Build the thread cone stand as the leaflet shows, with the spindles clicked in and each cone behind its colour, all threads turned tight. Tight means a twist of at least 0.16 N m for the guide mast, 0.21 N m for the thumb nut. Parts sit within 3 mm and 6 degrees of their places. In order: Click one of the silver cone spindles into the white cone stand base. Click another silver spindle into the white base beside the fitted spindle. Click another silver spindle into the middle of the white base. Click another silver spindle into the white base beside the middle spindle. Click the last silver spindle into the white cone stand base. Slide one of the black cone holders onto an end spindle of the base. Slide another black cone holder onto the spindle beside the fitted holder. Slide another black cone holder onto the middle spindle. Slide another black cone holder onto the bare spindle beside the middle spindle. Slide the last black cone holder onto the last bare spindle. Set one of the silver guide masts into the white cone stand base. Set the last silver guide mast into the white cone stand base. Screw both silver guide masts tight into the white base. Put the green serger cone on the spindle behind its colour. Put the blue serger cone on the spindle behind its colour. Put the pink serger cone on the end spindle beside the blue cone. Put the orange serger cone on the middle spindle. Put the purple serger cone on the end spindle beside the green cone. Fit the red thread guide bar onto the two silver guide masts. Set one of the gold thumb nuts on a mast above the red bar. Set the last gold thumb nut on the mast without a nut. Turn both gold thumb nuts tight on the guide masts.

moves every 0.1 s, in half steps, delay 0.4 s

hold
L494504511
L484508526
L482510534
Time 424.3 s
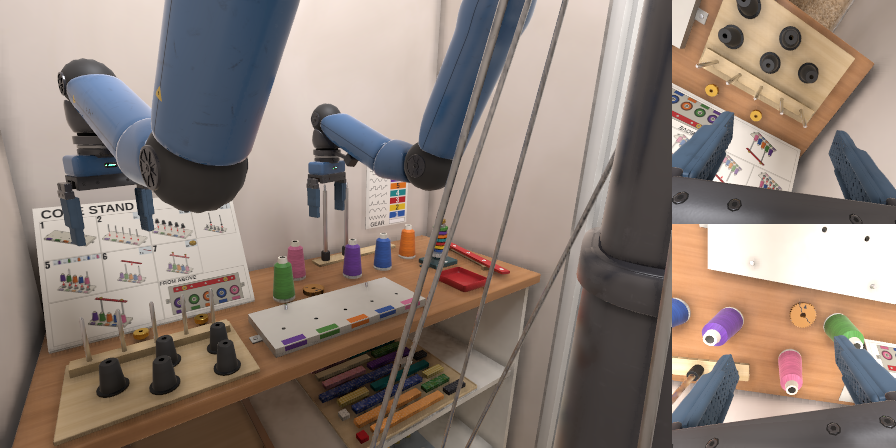C515 R493553480500600500439500420094e543516421 L407543395500600500439500420094e464509344

L482510532
L488506521
L495500507
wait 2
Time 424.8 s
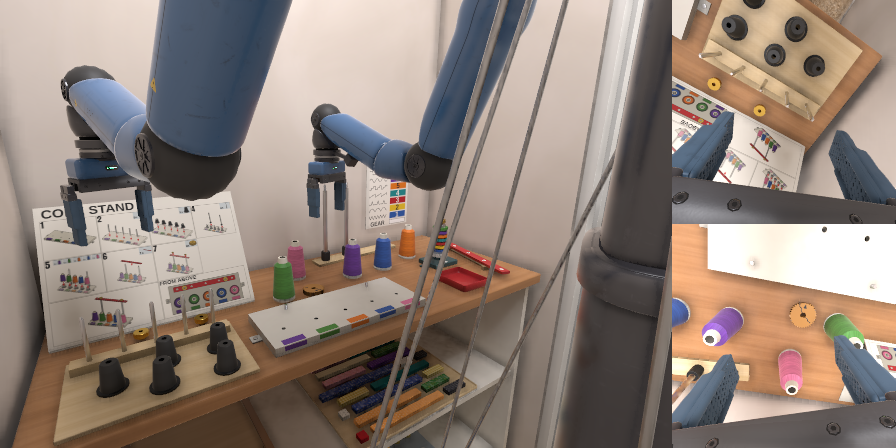C515 R493553480500600500439500420094e543516422 L404545401500600500439500420094e460505348

hold
hold
R500498500
R500488500e500488500 L500488500e500488500
R500472500e500472500 L500472500e500472500
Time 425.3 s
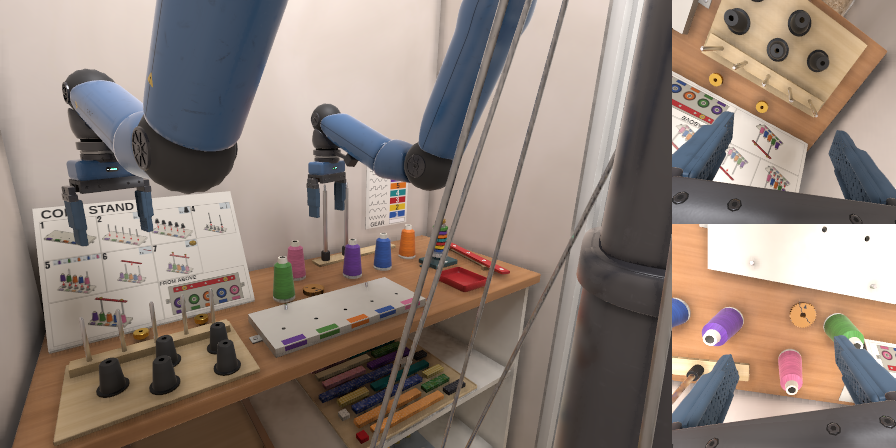C515 R493553480500600500439500420094e543516422 L403545402500600500439500420094e460505348

R501462498e500462500 L500462500e500462500
R503468499e501466498 L501468498e500466500
R503482499e500480500 L501480498e500480500
hold
hold
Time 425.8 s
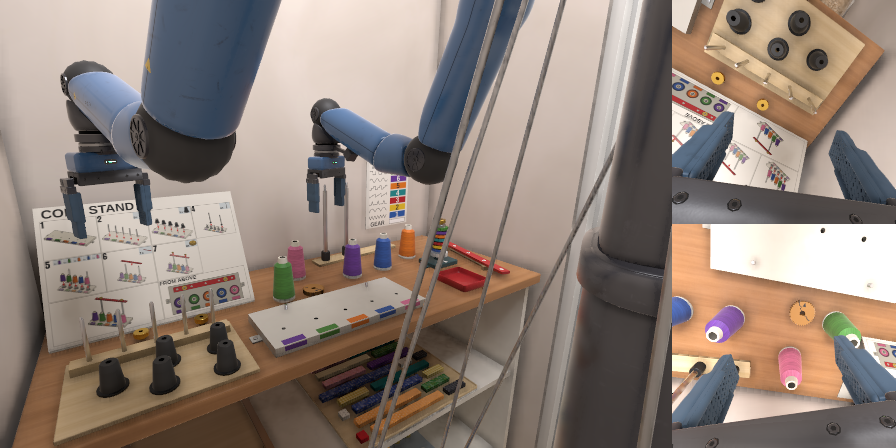C515 R493548480500600500439500420094e543511422 L403540402500600500439500420094e460500349

hold
hold
hold
B502496495
R500498500 B507486482
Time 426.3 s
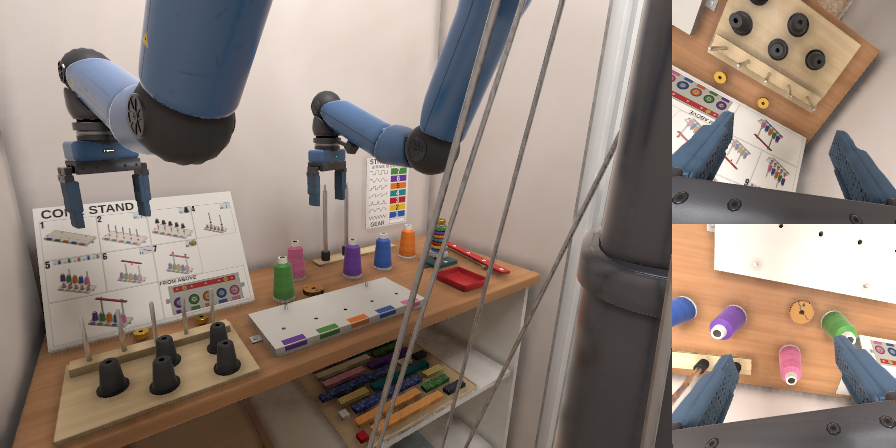C515 R493546480500600500439500420094e543509421 L403538402500600500439500420094e460497348

B513473466
B519461451
L507502519 B523452441
B525447435
B524446434
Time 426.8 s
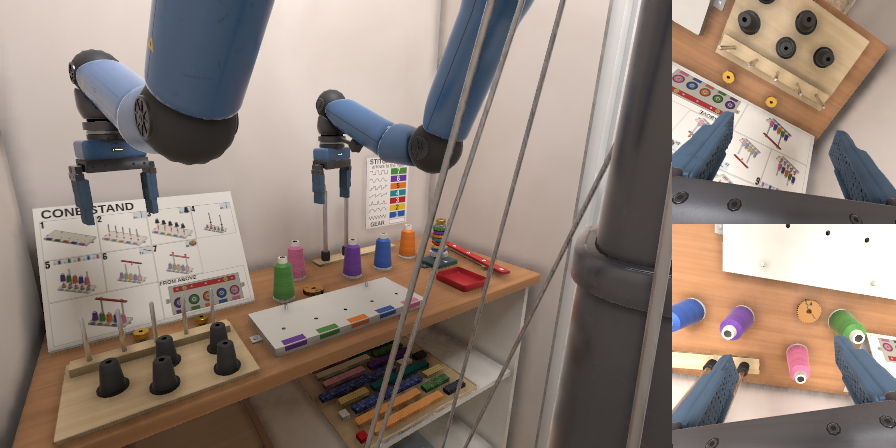C515 R501544487500600501435501424094e549509428 L407538413500600501435501424094e461497359

B522451439
B518459448
B513470461
B508483476
hold
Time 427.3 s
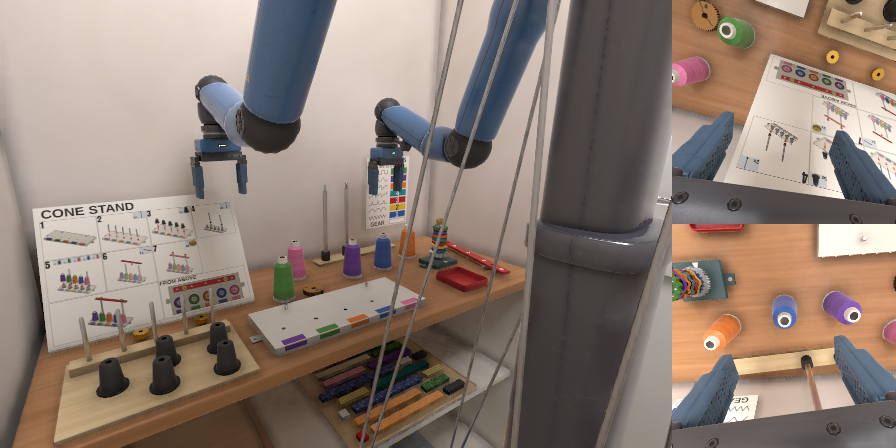C515 R546546527500600499419500441094e577509455 L437539478500600499419499441094e476497408

hold
hold
hold
hold
hold
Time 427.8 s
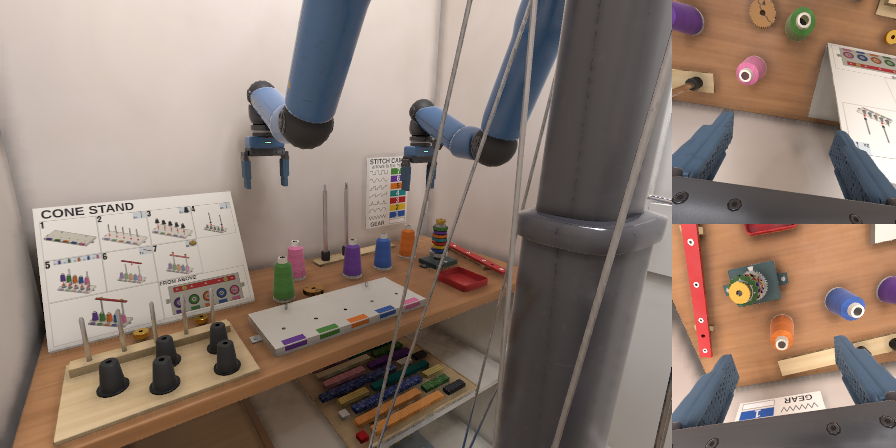C515 R563546534500600500415500448094e588509461 L451538494500600500415499448094e484497423

hold
hold
hold
hold
E506499
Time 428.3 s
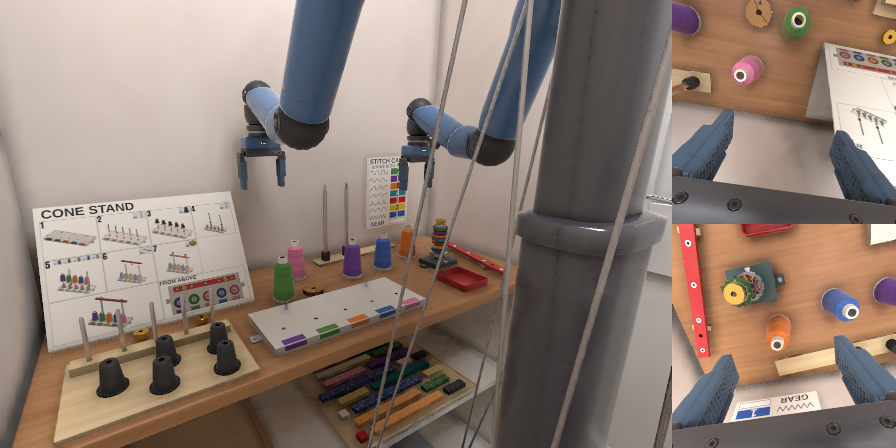C515 R563546534500600500415500448094e588509461 L450538494500600500415500448094e483497423

E527494
E559488
E589482
E604479
E599480
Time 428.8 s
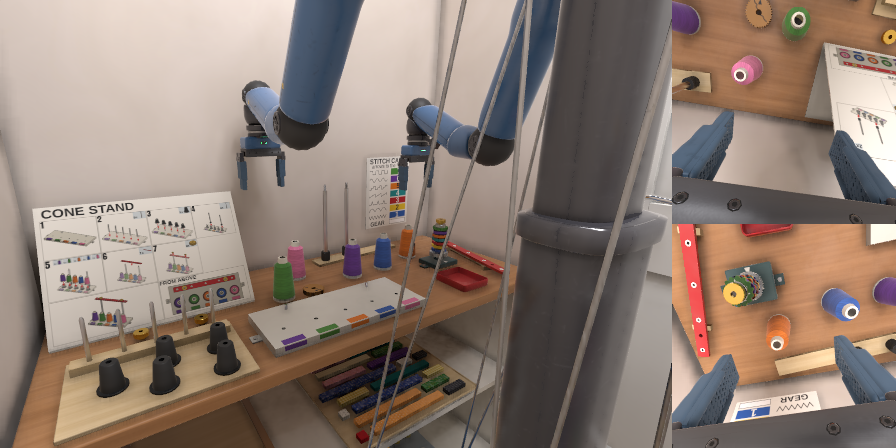C515 R562545533500600500415500448094e588509461 L450538493500600500415500448094e483497423

E573485
hold
hold
hold
hold
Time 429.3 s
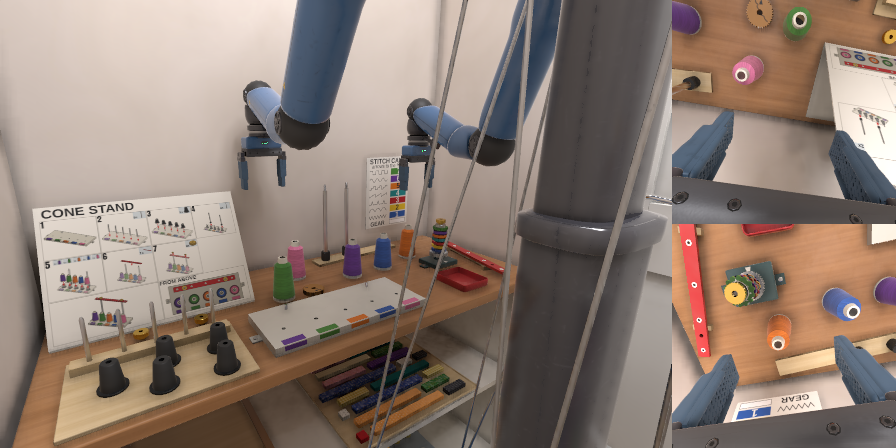C515 R562545534500600500415500448094e588509461 L450538493500600500415500448094e483497423

hold
hold
hold
L493508473500500500460
L488520443500500500460
L483528417500500500460
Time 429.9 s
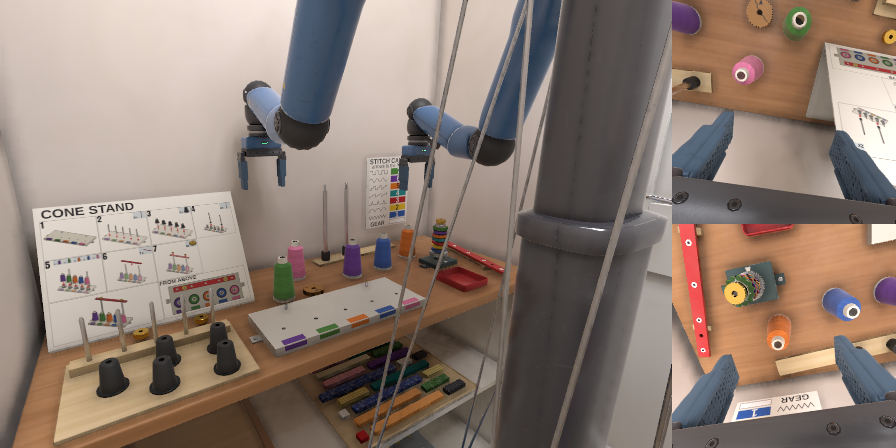C515 R562545534500600500415500448094e588509461 L450538493500600500415500448094e483497423

L479532400
L477534392
L476532394500500500460
L475530396500500500460
L476530394
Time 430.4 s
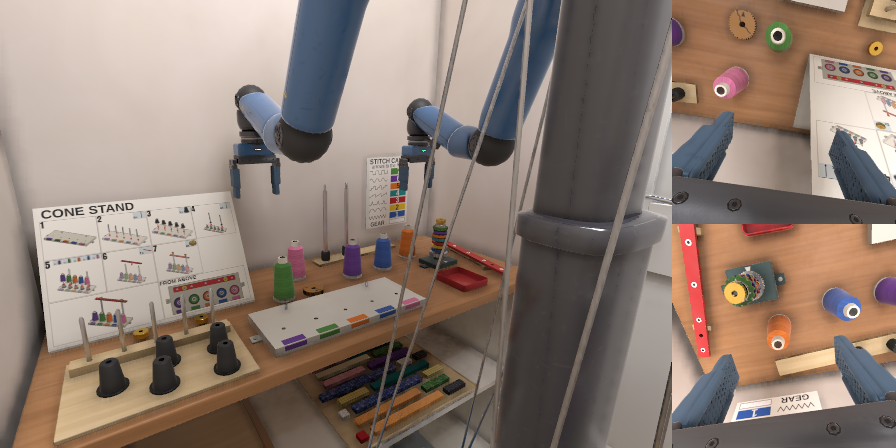C515 R562545534500600500415500448094e588509461 L446544477500600500415500448083e486505410

L478532395497500501500
L477536397
L476544401
L479552405500498500500
L481564416
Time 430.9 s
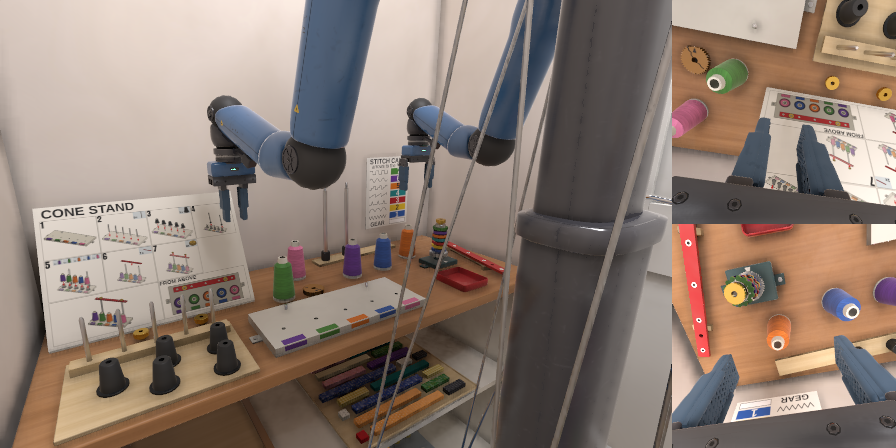C515 R562545534500600500415500448094e588509461 L440552448500600501415500448028e492512390

L485572432
L490564459
L496548484
L500526496
hold
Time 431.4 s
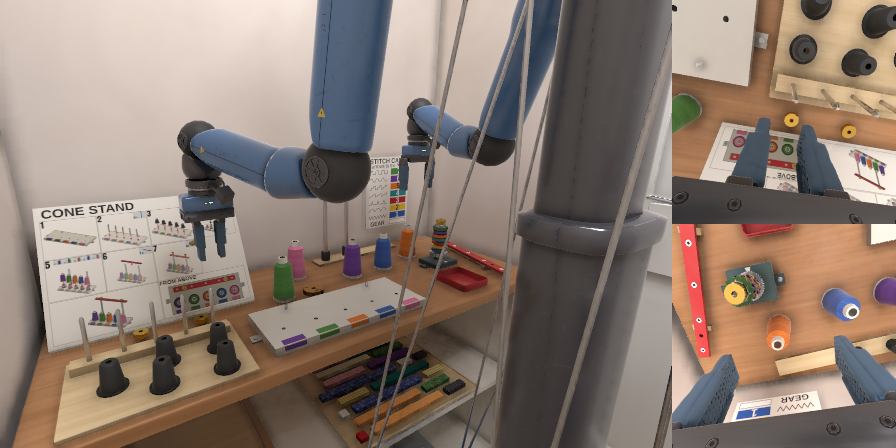C515 R562545534500600500415500448094e588509461 L434568424501600501415501447028e500514379

L500500500
hold
hold
hold
L499498502
hold
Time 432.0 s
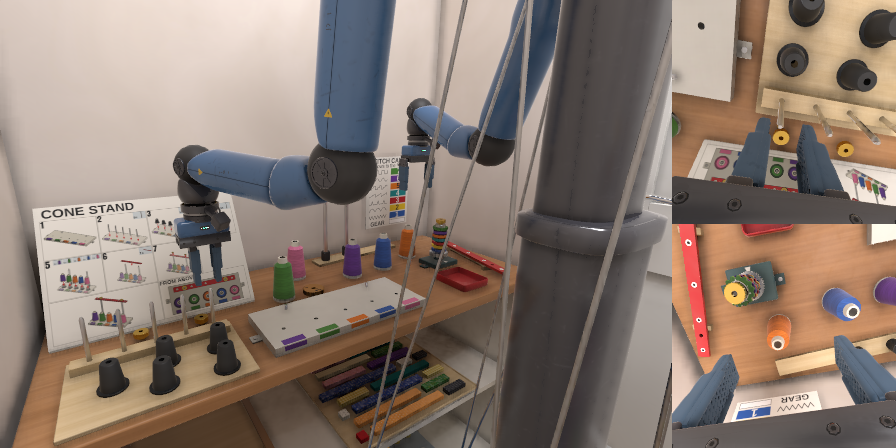C515 R562545534500600500415500448094e588509461 L433575421500600500415500447028e501514378

hold
hold
L502518501
L503538502
L503550502
L502554504
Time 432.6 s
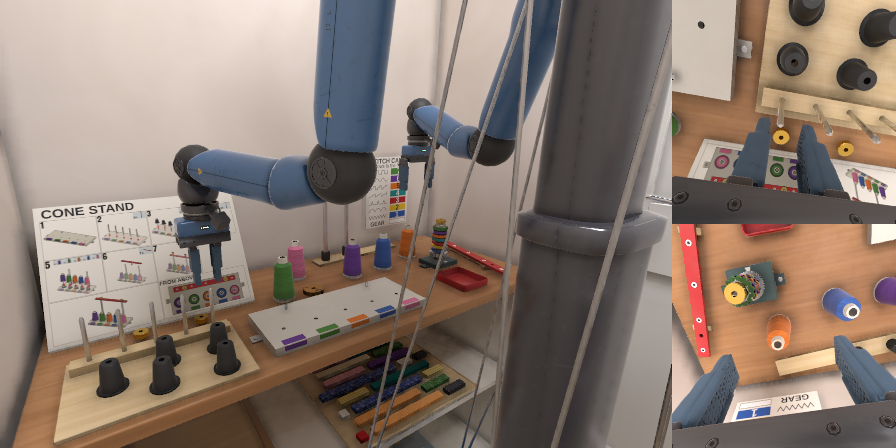C515 R562545534500600500415500448094e588509461 L433575422500600500415500447028e501514378

L501548503
L502536501
L502520501
hold
hold
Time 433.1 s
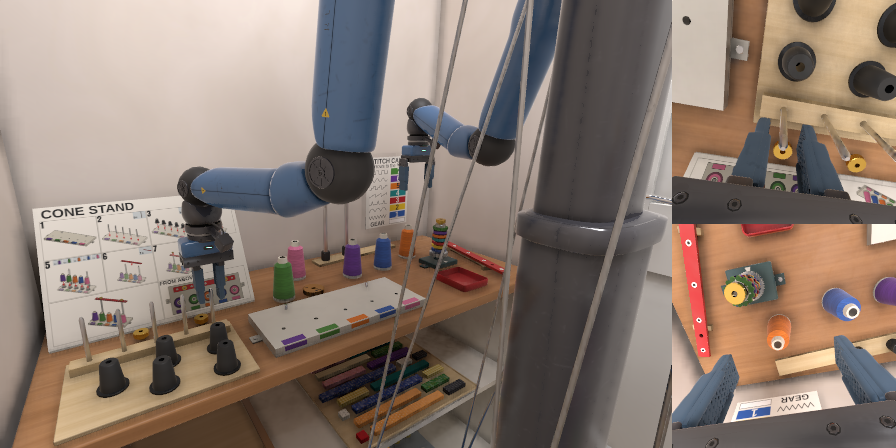C515 R562545534500600500415500448094e588509461 L434588422500600500415500447028e500514379

L500498500500500500472
hold
hold
hold
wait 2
L501496498
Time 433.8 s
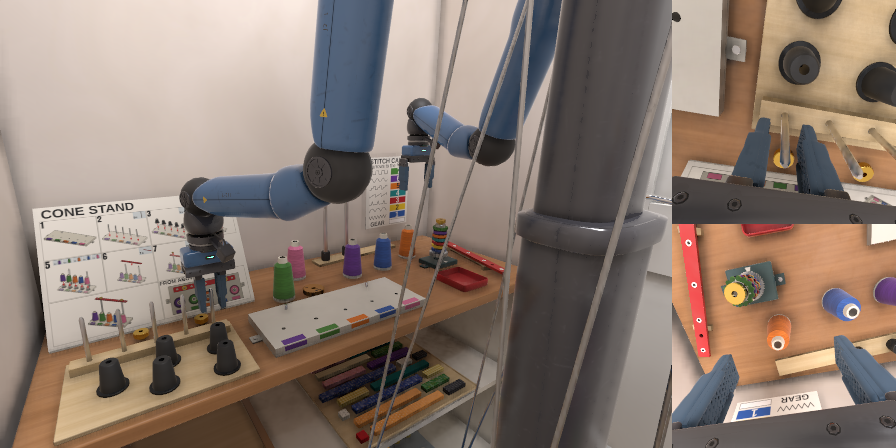C515 R562545534500600500415500448094e588509461 L434590423500600500415500447028e499514380

L501474498
L503452502
L523438509
L544436515
L569444526
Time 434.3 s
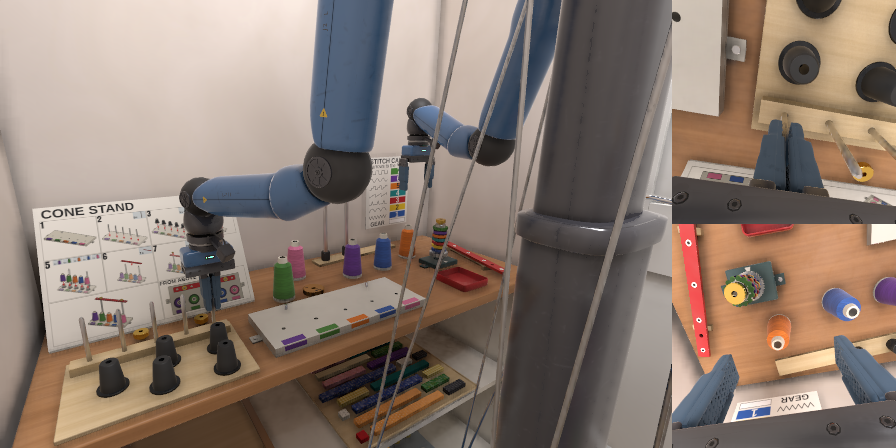C515 R562545534500600500415500448094e588509461 L434589422500600500415500447007e500514379

L588456533
L596466538
L600474540
L603482539
L601488538
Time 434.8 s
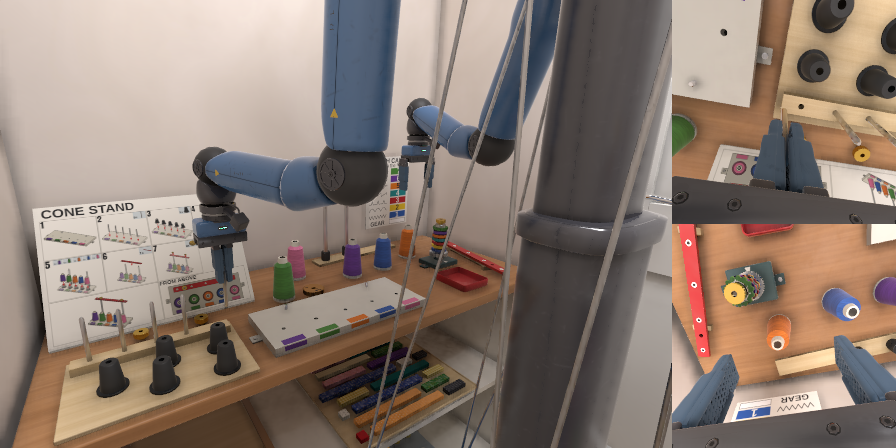C515 R562545534500600500415500448094e588509461 L446574427500600500415500447007e507514374

L603492539
L603494539
L604498540
L604502540
L603506542
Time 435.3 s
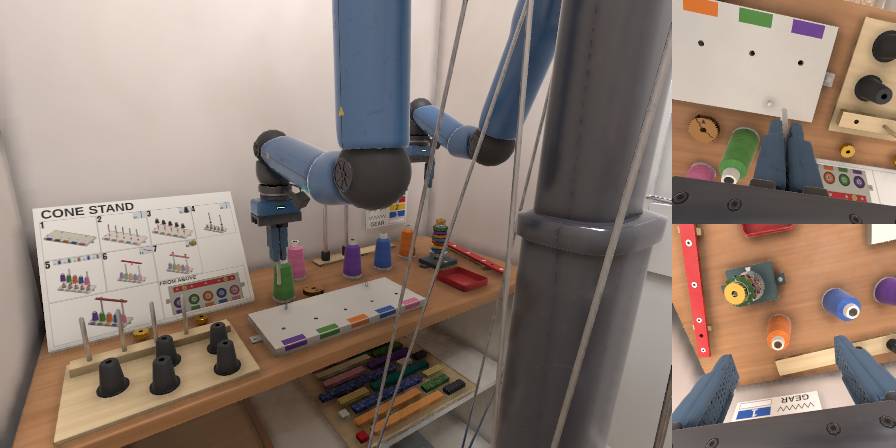C515 R562545534500600500415500448094e588509461 L473568438499600500415499447007e510514366

L603508542
L603514539
L602518541
L602524541
L600530540
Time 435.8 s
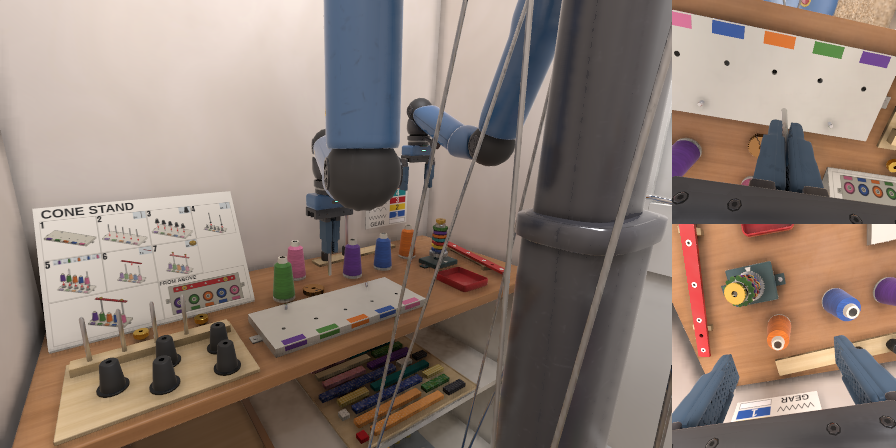C515 R562545534500600500415500448094e588509461 L501568448499600500415499447007e506514370

L591542535
L580552530
L553550521
L524542510
L508526502
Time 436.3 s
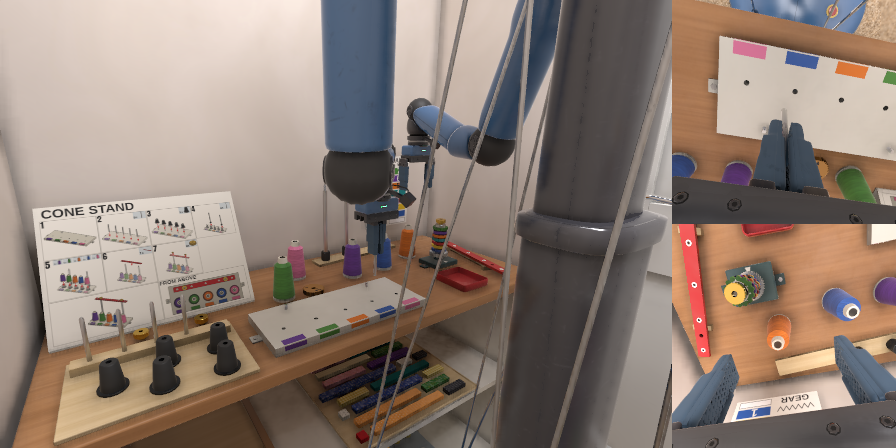C515 R562545534500600500415500448094e588509461 L528574459499600500415500447007e508514383

L502508501500500500500
hold
hold
L500514500
L500530500
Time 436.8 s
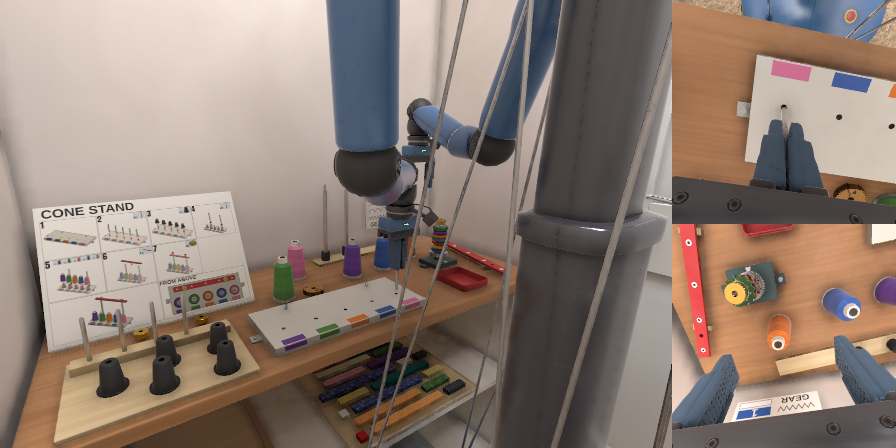C515 R562545534500600500415500448094e588509461 L537585463500600500415500447007e511513388

L500536500
L500534500
L501522498
L500514500
L500506500
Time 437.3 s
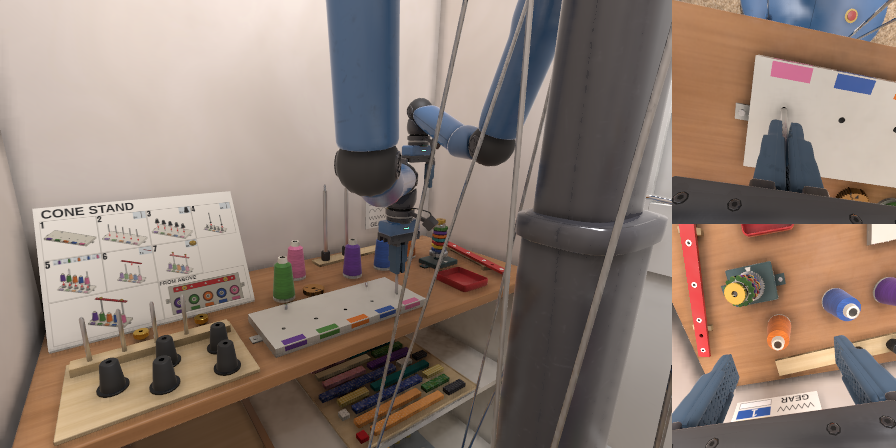C515 R562545534500600500415500448094e588509461 L537589463500600500415500447007e511513390

L500496500
hold
L500494500
hold
hold
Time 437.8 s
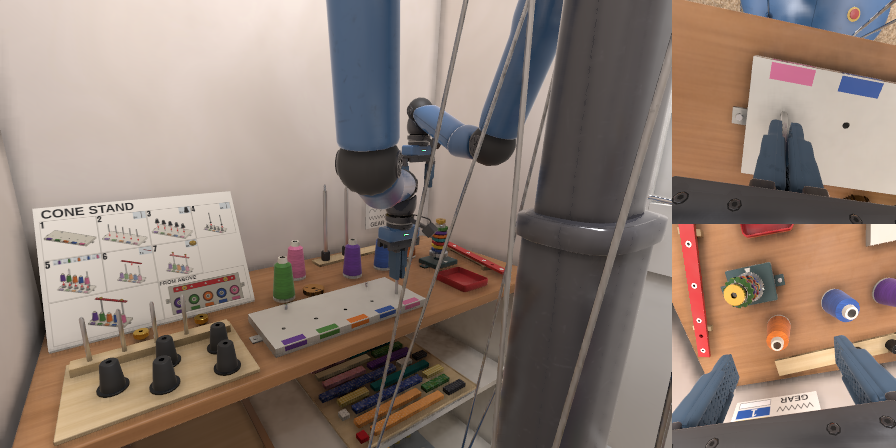C515 R562545533500600500415500448094e588509461 L537591463500600500415500447007e511513389

L502494501500500500521
hold
hold
hold
hold
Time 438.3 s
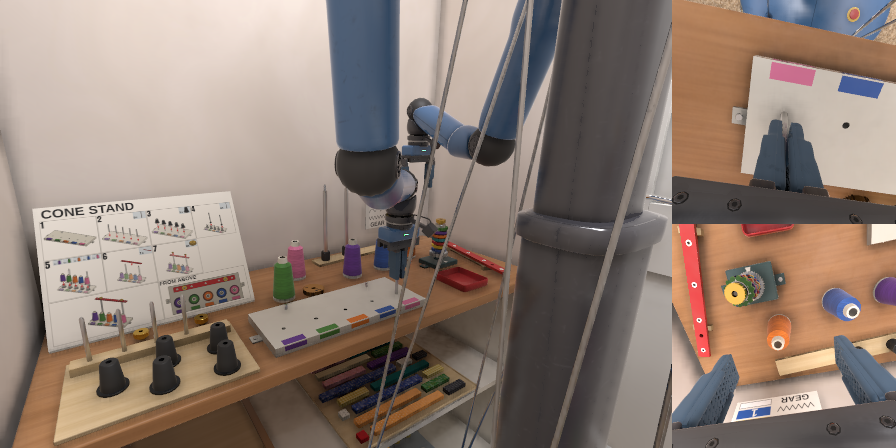C515 R562545534500600500415500448094e588509461 L537591463500600500415500447007e511513389

hold
L499498497
L498478499
L498454499
L497440498
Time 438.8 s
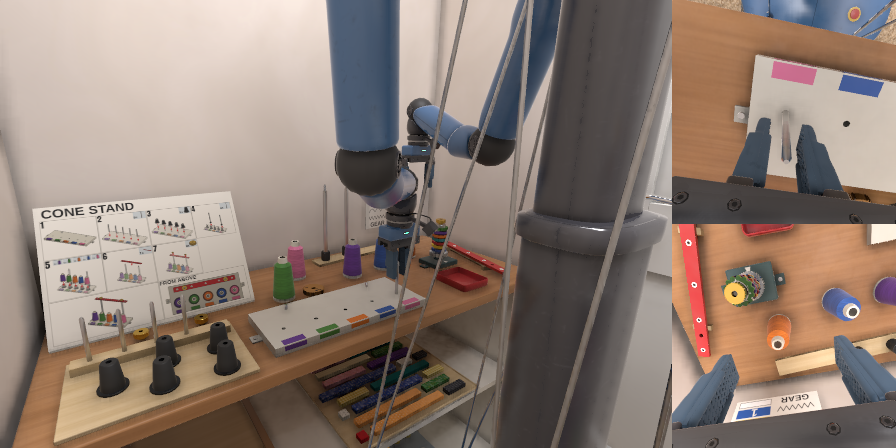C515 R562545534500600500415500448094e588509461 L537590463500600501415500447028e511513389

L487436494
L463438484
L437442473
L418452466
L408462463
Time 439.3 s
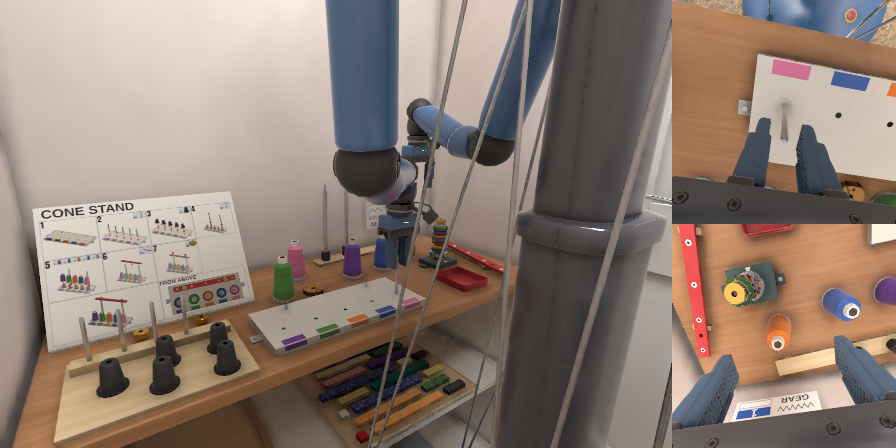C515 R562545534500600500415500448094e588509461 L537579462500600501415500447028e510513387

L405472460
L403476459
L404480458
L403484459
L401488458
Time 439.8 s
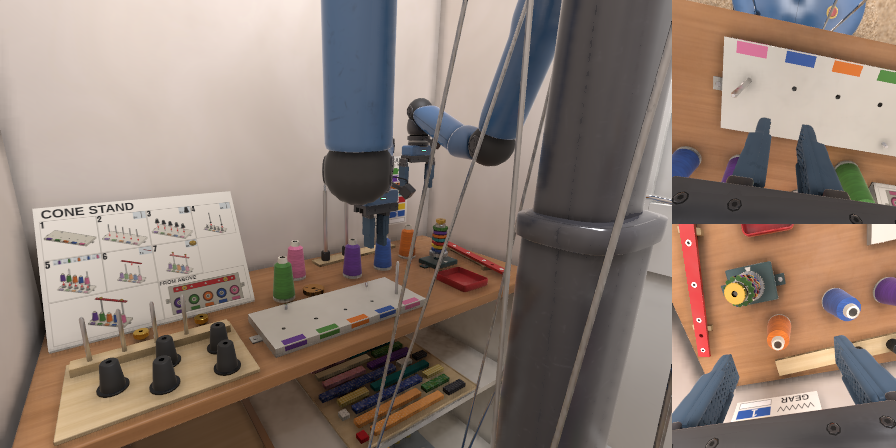C515 R562545534500600500415500448094e588509461 L517566454500600501415501447028e506514374

L400492457
L400494460
L400496460
L400498457
L400500457
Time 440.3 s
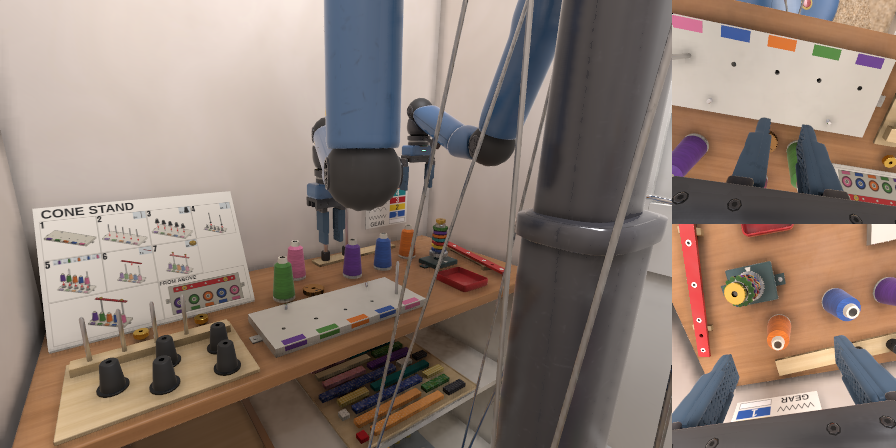C515 R562545534500600500415500448094e588509461 L491561443501600501415501447028e509514366

L398504459
L400508460
L400512457
L398514459
L400520460
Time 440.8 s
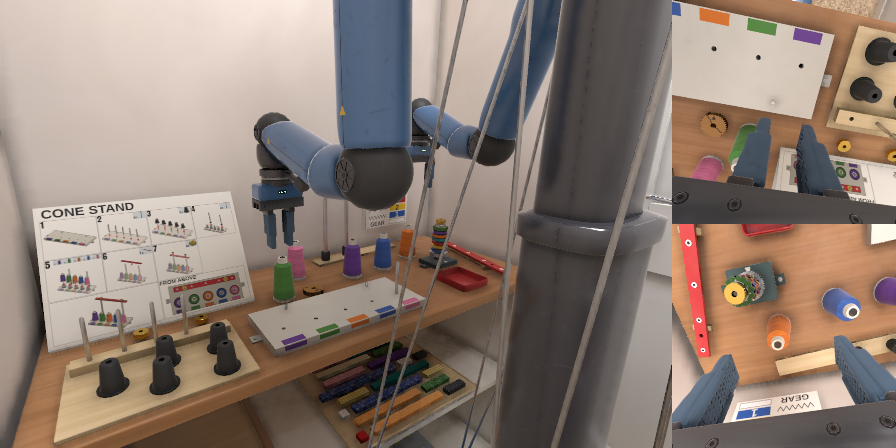C515 R562545534500600500415500448094e588509461 L464560432501600501415501447028e511514370

L403526459
L411536462
L421546468
L448548478
L474540489
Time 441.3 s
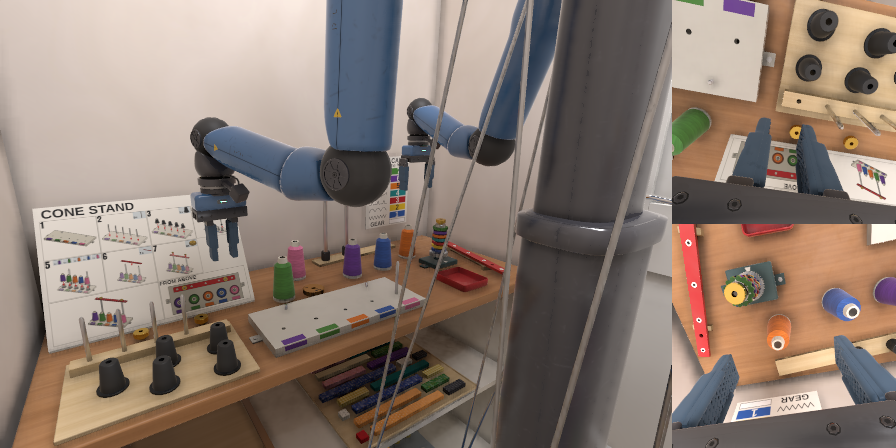C515 R562545534500600500415500448094e588509461 L437564421500600501415501447028e502514378

L490522496499500502500
L498508499
hold
hold
L500518500
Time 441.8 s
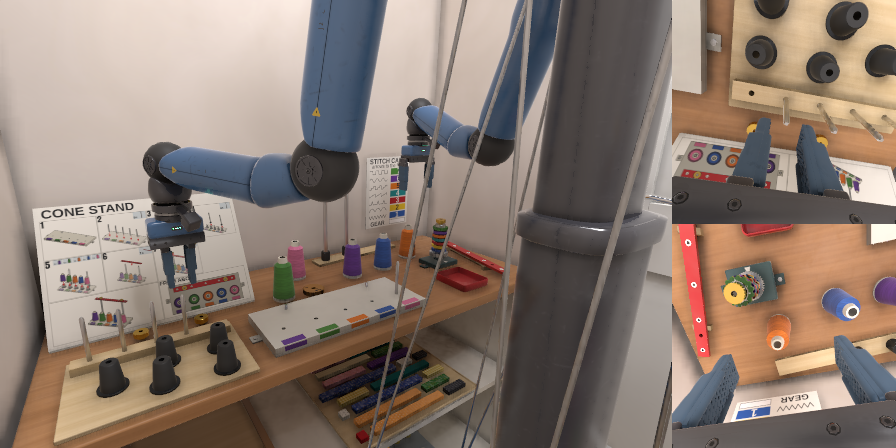C515 R562545534500600500415500448094e588509461 L422575415500600500415500447028e494513381

L500536500
L500548500
L500552500
L500546500
L500534500
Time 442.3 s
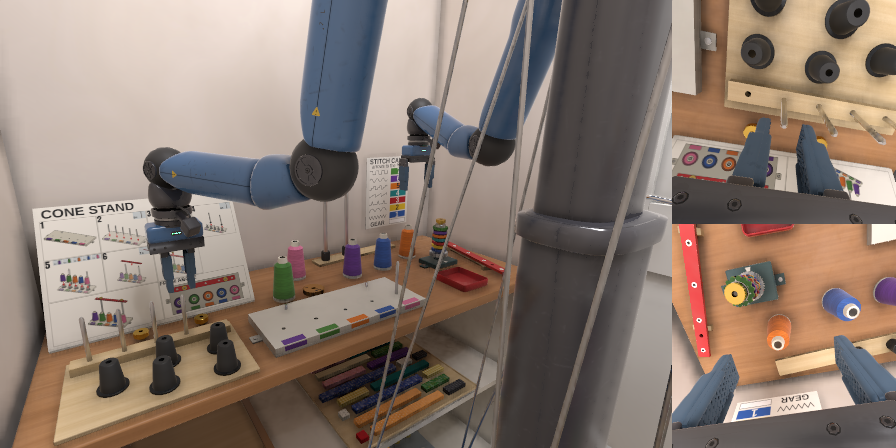C515 R562545534500600500415500448094e588509461 L422578415500600500415500447028e494513381

L501518498
L501506498
hold
L500498500500500500472
hold
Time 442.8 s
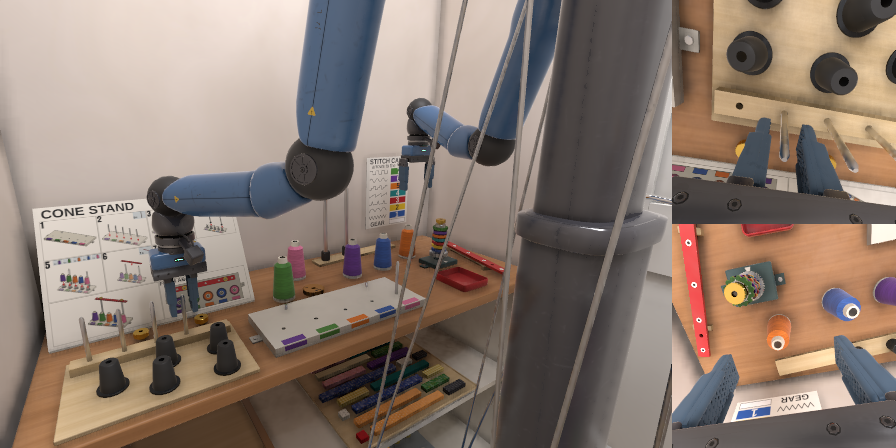C515 R562545534500600500415500448094e588509461 L422590415500600500415500447028e493513382

hold
hold
hold
hold
hold
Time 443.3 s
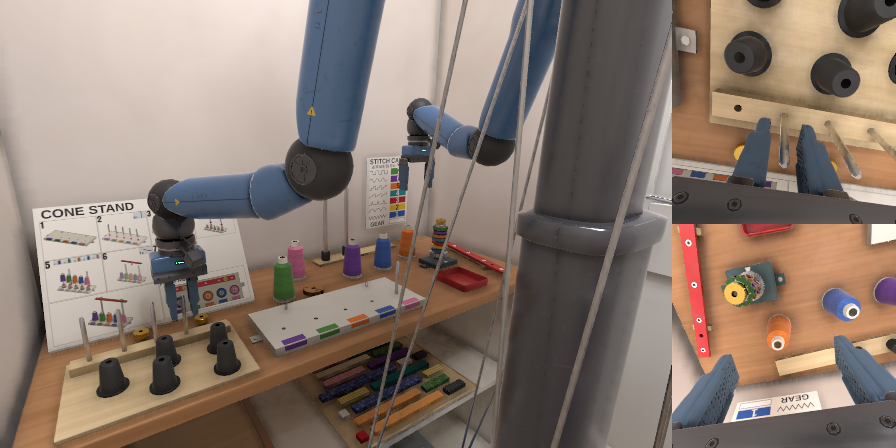C515 R562545534500600500415500448094e588509461 L422590415500600500415500447028e493513382

hold
L500496500
L500476500
L504454500
L519440507
L540436515
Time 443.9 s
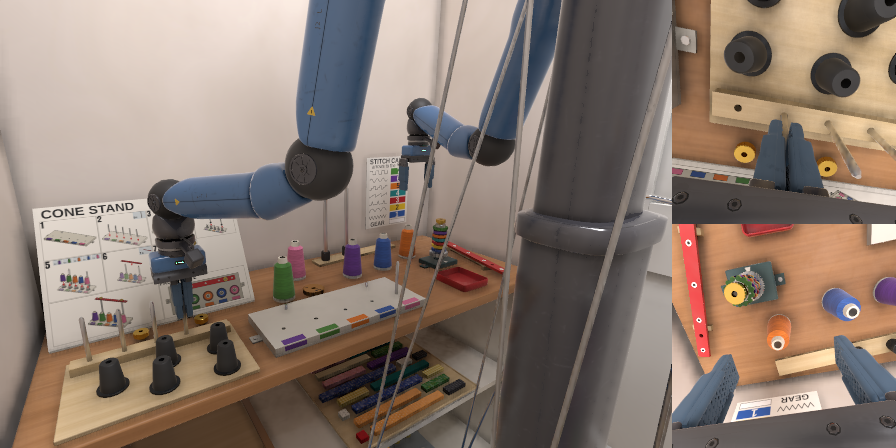C515 R562545534500600500415500448094e588509461 L422590415500600500415500447007e493513381

L565444524
L582454531
L591466535
L596474535
L599480537
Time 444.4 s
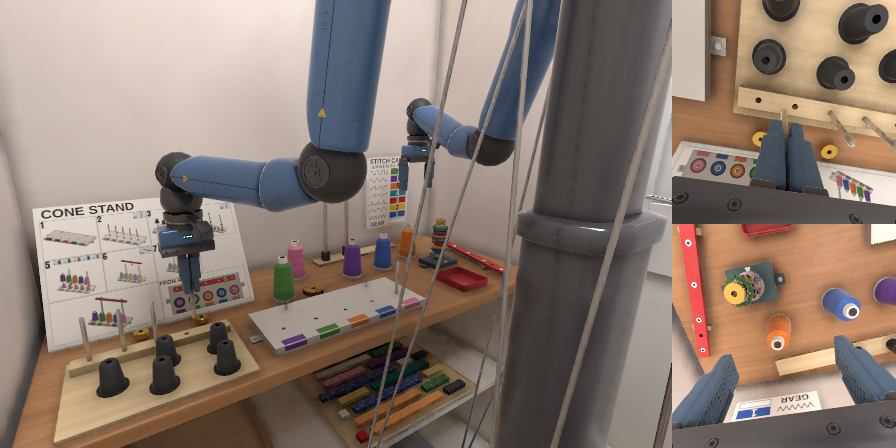C515 R562545534500600500415500448094e588509461 L431575418499600500415499447007e500514378

L599486537
L599490537
L599494537
L599498537
L600502535
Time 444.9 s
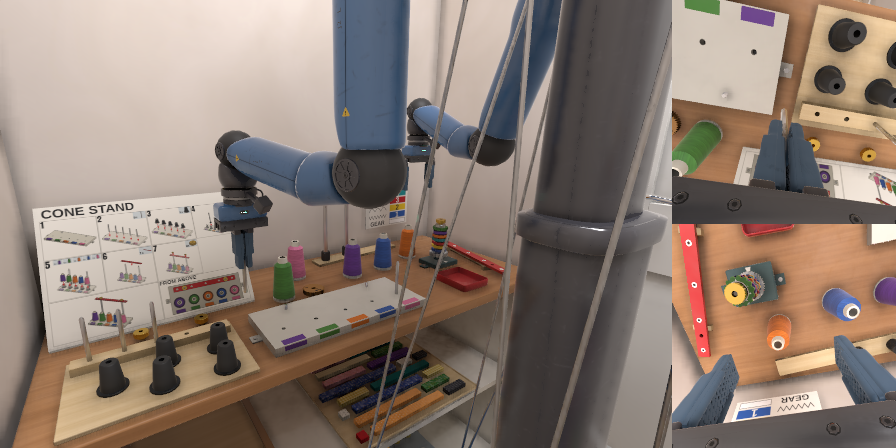C515 R562545534500600500415500448094e588509461 L456568428499600500415499447007e511514370

L599506537
L599510537
L599514537
L599518537
L596526538
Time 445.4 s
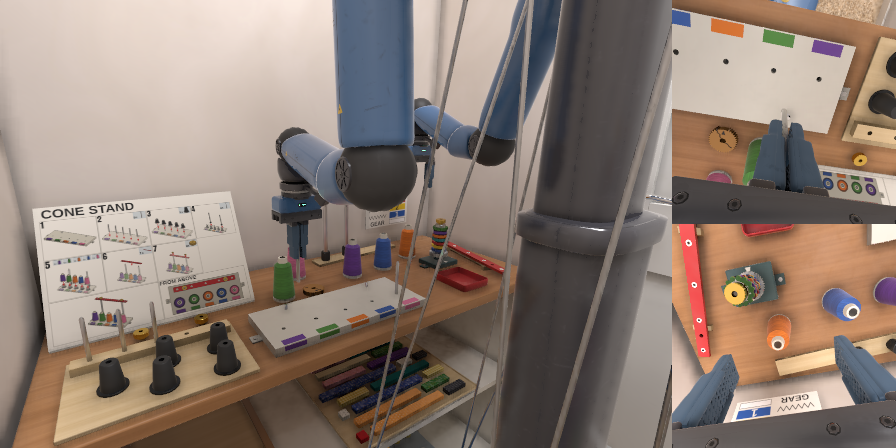C515 R562545534500600500415500448094e588509461 L483567438499600500415499447007e510513363

L595532537
L587542534
L574552529
L548550518
L524540507
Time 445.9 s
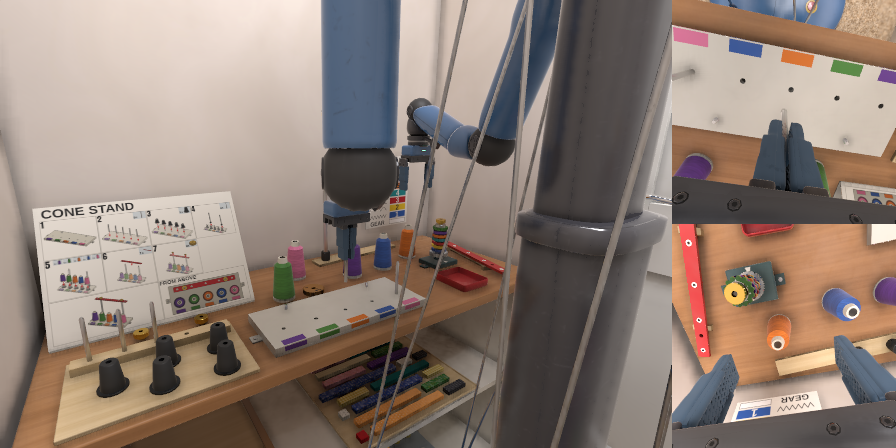C515 R562545534500600500415500448094e588509461 L510573448499600500415499447007e506514368

L508524502
hold
hold
hold
L500514500
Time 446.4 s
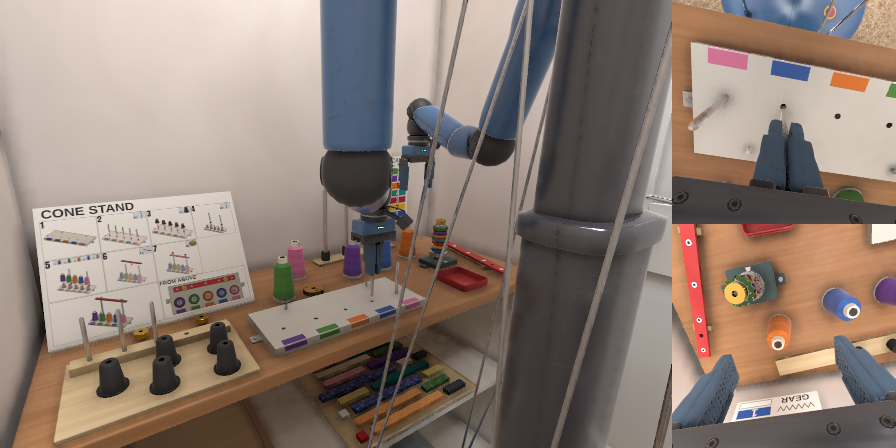C515 R562545534500600500415500448094e588509461 L521584452500600500415500447007e506514375

L500530500
L500536500
L500534500
L500522500
L500516500
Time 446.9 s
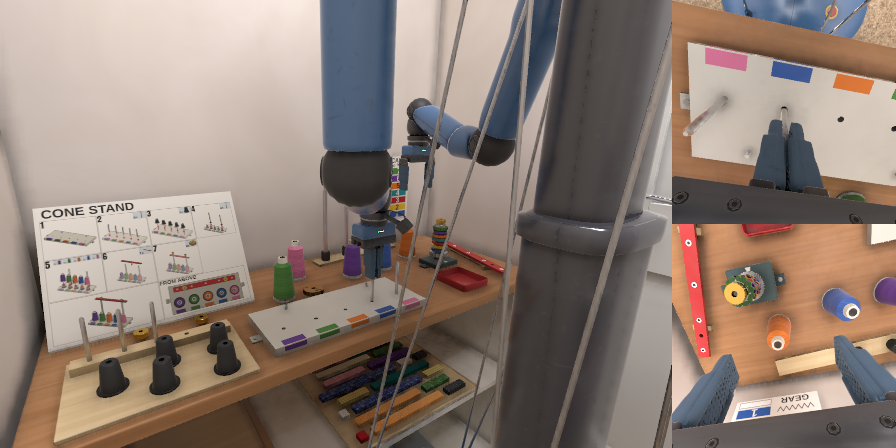C515 R562545534500600500415500448094e588509461 L521588452500600500415500447007e506514375

L498508499
L500498500
L500496500
hold
hold
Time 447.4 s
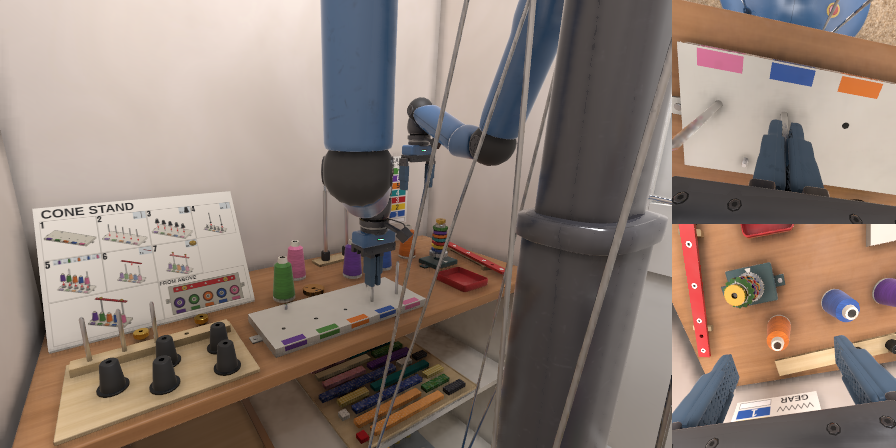C515 R562545533500600500415500448094e588509461 L521590452500600500415500447007e506514376

L500496500500500500521
hold
hold
hold
hold
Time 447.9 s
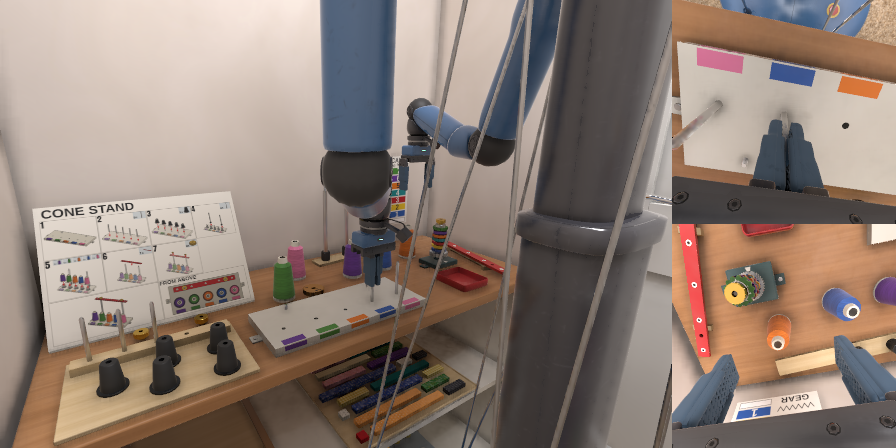C515 R562545534500600500415500448094e588509461 L521590452500600500415500447007e506514375

hold
L500496500
L500476500
L500452500
L495438497
L485432493
